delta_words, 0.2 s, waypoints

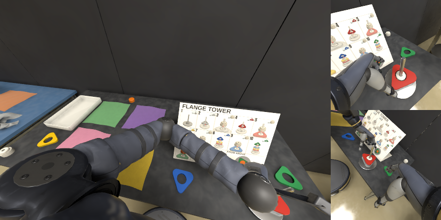R 561 363 -62, -17 98 -5, -25 0 97, 96, tips 16 -12 123, 24 106 124, 7 106 125, -10 41 66, -22 39 59. L 349 474 116, 44 88 -19, -41 1 -91, 71, tips 15 13 123, 15 -104 124, 7 -44 74, -10 -40 66, -21 -39 60. Base. Head 30 42. Camera 586, 0 67 74, 100 0 0

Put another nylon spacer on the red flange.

R right 0 tipaway 0t500500500i500500500m500500499r500500500l500500500 L left 37 up 22 away 23 tipnear 2 cw 3 tipleft 1 close 1t501501500i500497499m500500500r500500499l500500500 B500500500
